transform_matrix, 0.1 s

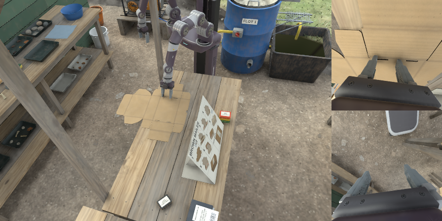R 331 -268 165, 4 0 -100, 0 100 0, 94. L 523 283 19, 27 16 -95, -50 87 0, 52. Base. Camera 1187 1310 1288, -34 -55 -76, -79 61 -8
right matrix: -0.999 -0.001 0.035 0.331 -0.001 1.000 -0.004 -0.268 -0.035 -0.004 -0.999 0.165; gripper: 0.094
left matrix: -0.823 -0.502 0.267 0.523 -0.477 0.865 0.157 0.283 -0.310 0.002 -0.951 0.019; gripper: 0.052
base: 0.000 0.000 0.000

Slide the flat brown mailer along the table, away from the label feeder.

right matrix: -0.999 -0.001 0.035 0.331 -0.001 1.000 -0.004 -0.268 -0.035 -0.005 -0.999 0.165
left matrix: -0.827 -0.501 0.253 0.514 -0.480 0.865 0.146 0.278 -0.292 0.000 -0.956 0.015
